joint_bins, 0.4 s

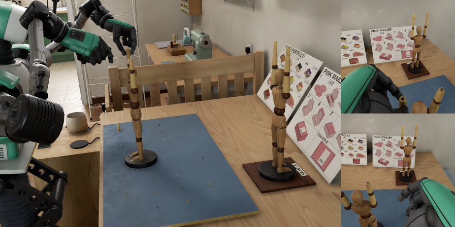R joints 101 59 -37 139 -88 102 -72, 335 -114 429, 20 54 -82, 94 -34 0, 47, tips 15 4 124, 15 89 125, 6 44 74, -10 41 66, -21 39 59. L joints 118 58 -74 122 90 -69 83, 437 53 412, 4 -57 -82, -100 -1 -4, 3, tips 16 -33 124, 16 -59 126, 7 -44 66, -10 -42 58, -21 -41 53. Torso joints 254. Base. Camera 385 -1270 679, 13 92 -36, 98 -16 -7

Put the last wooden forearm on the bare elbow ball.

128 128 128 128 128 128 128 125 128 128 128 128 128 128 128 128 128 128 128 128 128 128 128 124 131 126 133 123 132 130 8 127 133 129 127 123 129 128 128 128 128 128 128 128 128 128 128 128 128 128
